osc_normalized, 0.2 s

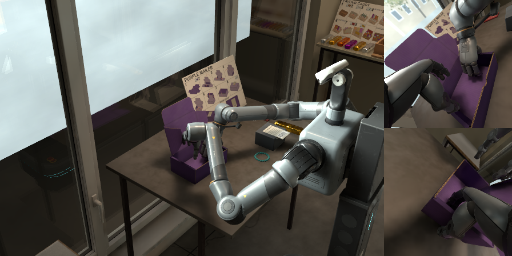R 572 13 22, 2 -12 -99, 5 99 -12, 53, tips 17 9 123, 26 78 123, 6 80 124, -15 75 121. L 585 162 136, 11 -9 -99, -72 68 -15, 73, tips 17 -2 123, 28 -91 125, 6 -92 125, -17 -98 121. Camera -404 1477 1263, 51 -68 -53, -80 -60 0

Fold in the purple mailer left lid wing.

[0.000, 0.001, 0.000, 0.000, 0.000, 0.000, -0.09, 0.000, 0.000, 0.000, 0.000, 0.000, 0.000, 0.000, 0.000, 0.000, 0.000, 0.000, 0.000, -0.137, 0.050, 0.025, 0.096, 0.078, -0.249, -0.52, 0.000, 0.000, 0.000, 0.000, 0.000, 0.000, 0.000, 0.000, 0.000, 0.000, 0.015, 0.001]
